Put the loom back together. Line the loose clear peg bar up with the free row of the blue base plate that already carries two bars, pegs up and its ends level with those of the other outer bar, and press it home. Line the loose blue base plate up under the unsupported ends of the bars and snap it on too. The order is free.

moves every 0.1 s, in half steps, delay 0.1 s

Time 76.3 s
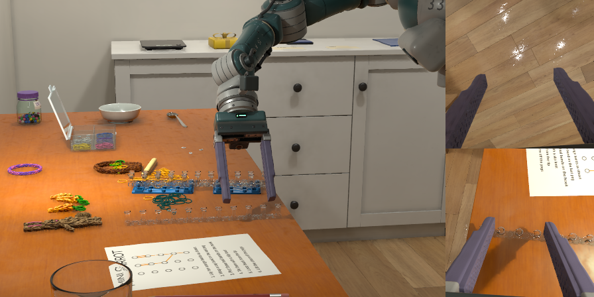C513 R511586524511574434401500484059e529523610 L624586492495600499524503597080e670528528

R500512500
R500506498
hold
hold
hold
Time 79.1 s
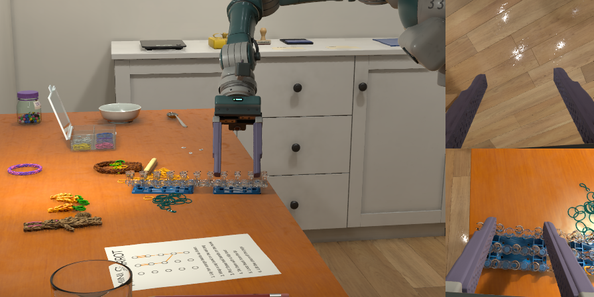C513 R506584555499574432400499500056e518512643 L624586492495600499524503597080e670528528

hold
R502500500500500502500
R504502502
hold
R502502502
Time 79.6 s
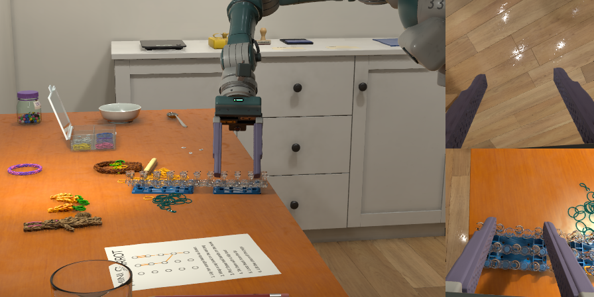C513 R507585555499574433400498500056e518512642 L624586492495600499524503597080e670528528

hold
hold
hold
R500502502500498500500
hold
hold
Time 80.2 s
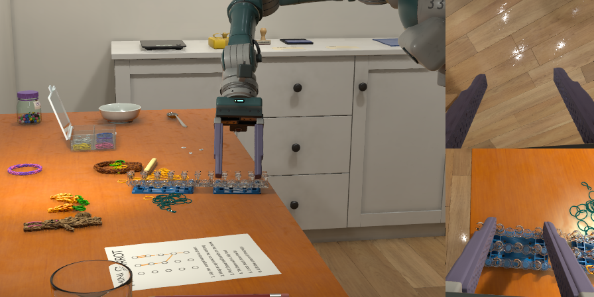C513 R507585556499574433400498499056e518512643 L624586492495600499524503597080e670528528

hold
hold
R500500498
R500504498
R500506498
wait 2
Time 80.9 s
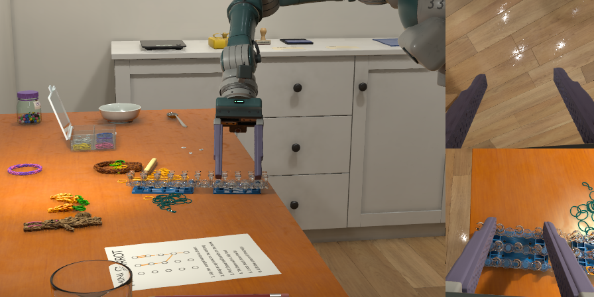C513 R507585555500574432400498499056e518513642 L623586492495600499524503597080e670528528

hold
hold
hold
hold
hold
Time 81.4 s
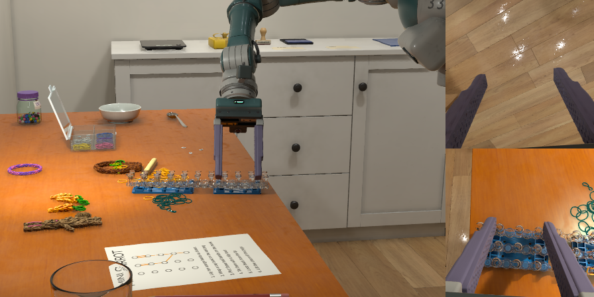C513 R507585555500574432400499499056e518513642 L623586492495600499524503597080e670528528

hold
hold
hold
hold
hold
R500500502
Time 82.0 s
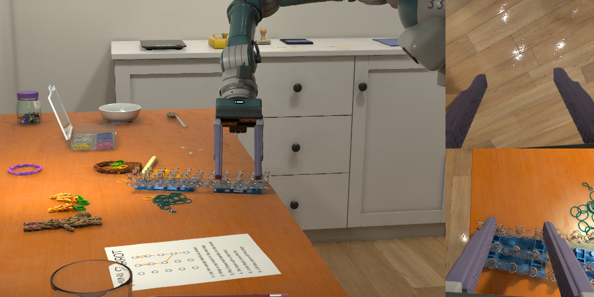C513 R507585555500574432400499499056e518513642 L623586492495600499524503597080e670528528

R500496504502502502500
R500496508502512500500
R498498510500522500500e500500516
R498500506498520500500e500504512
hold
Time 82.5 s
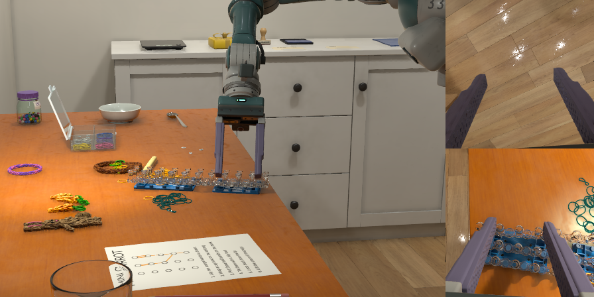C513 R507585556495574433400498506056e518512643 L623586492495600499524503597080e670528528

hold
hold
hold
hold
hold
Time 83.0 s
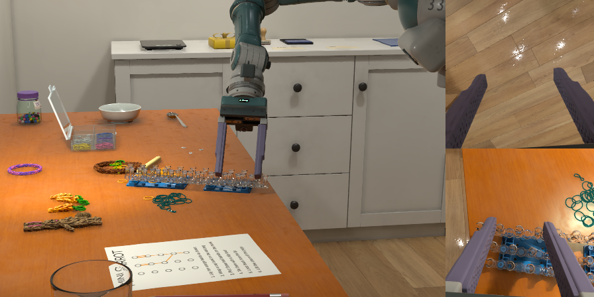C513 R507585557491574433401498511056e518512644 L624586492495600499524503597080e670528528

hold
hold
hold
hold
hold
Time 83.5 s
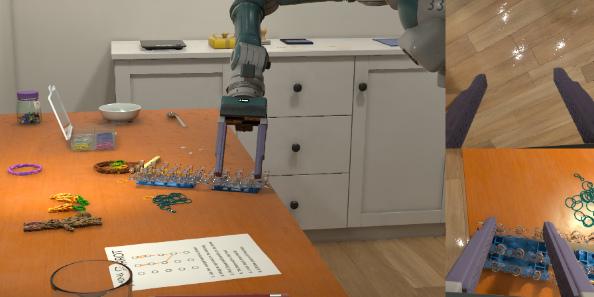C513 R507585557491574433401498511056e518512644 L624586492495600499524503597080e670528528

hold
hold
hold
hold
hold
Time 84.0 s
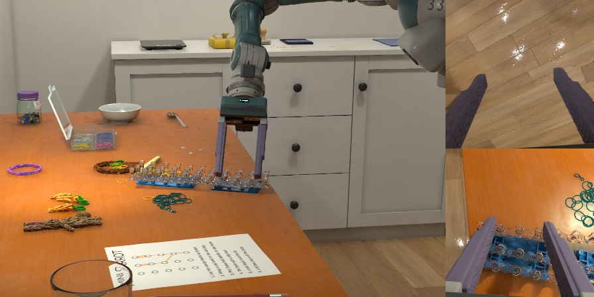C513 R507585557491574433401498511056e518512644 L624586492495600499524503597080e670528528

R498500506500510500500
R494500510500518500500
R494500512500520500500
R494500508500516500500
R496500504
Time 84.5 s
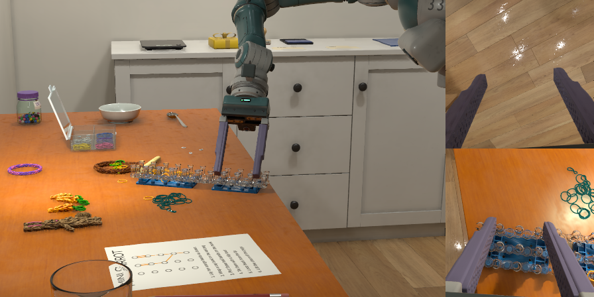C513 R506585558486574434402498519056e518514646 L624586492495600499524503597080e670528528

R498500502498504500500
hold
R500500500
hold
hold
hold
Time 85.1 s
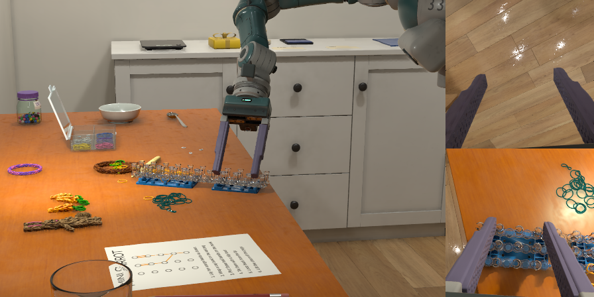C513 R505585559483573434403498524056e519515647 L624586492495600499524503597080e670528528

R500500498
hold
hold
hold
R502500502
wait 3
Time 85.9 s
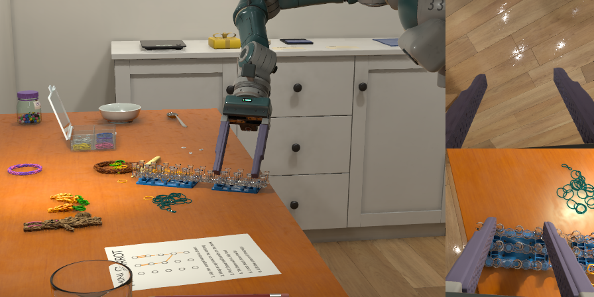C513 R506585559483573434403498523056e519515647 L624586492495600499524503597080e670528528

hold
R498502500
R498504500
hold
R500504502
R500504502502500500500
hold
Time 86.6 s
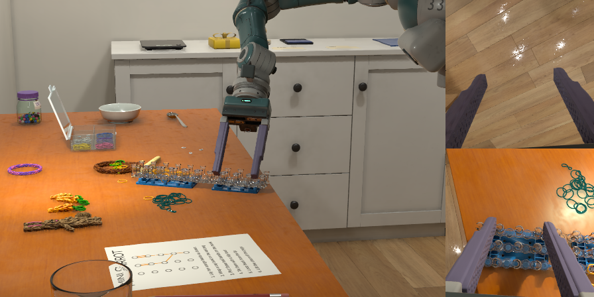C513 R505585559483573434403499523056e519515647 L623586492495600499524503597080e670528528

hold
hold
R502502500
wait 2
R502502500500498500500
R502502498
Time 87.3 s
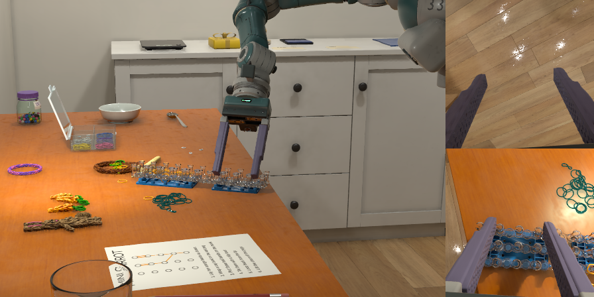C513 R506585559483573434403499523056e519515647 L623586492495600499524503597080e670528528

hold
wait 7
R502500498
hold
hold
hold
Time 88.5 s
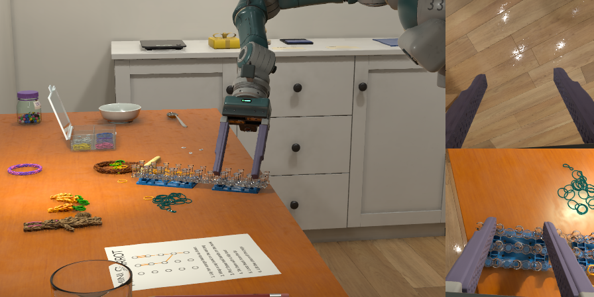C513 R506585558484573434403499523056e519515647 L624586492495600499524503597080e670528528

hold
hold
R500502500
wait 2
R500502500
hold
R500500500
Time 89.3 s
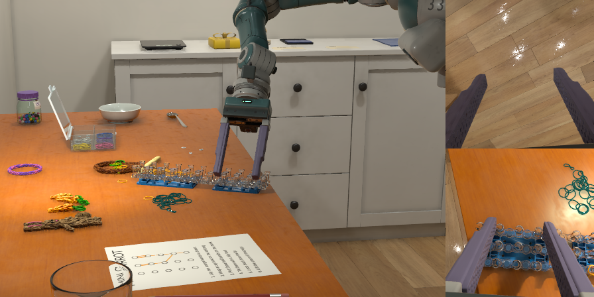C513 R506586558484573434403499523056e519515647 L624586492495600499524503597080e670528528

hold
R500500500498500500500
R500500502494498500500
hold
R500502502496500500500
hold
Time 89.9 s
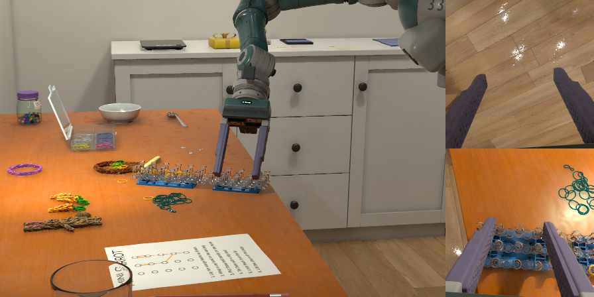C513 R506586559484572432402499522056e519516648 L624586492495600499524503597080e670528528

hold
R500500500500500498500
hold
hold
hold
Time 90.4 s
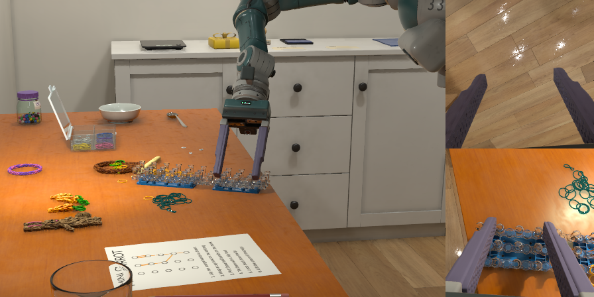C513 R506586559484571432402500522056e519516648 L624586492495600499524503597080e670528528

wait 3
R502506500
R502510500
R504514500
R504518502
hold
R504518504504500498500
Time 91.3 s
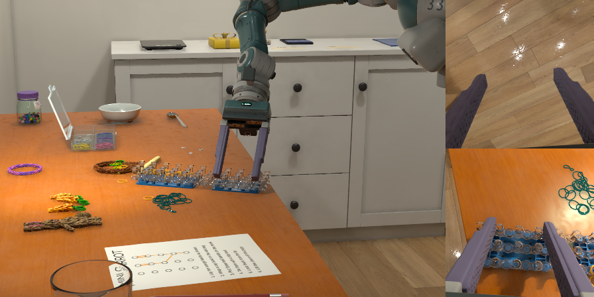C513 R506586558484570431402499522056e519517648 L623586492495600499524503597080e670528528

hold
hold
hold
R506522504
R506528506
hold
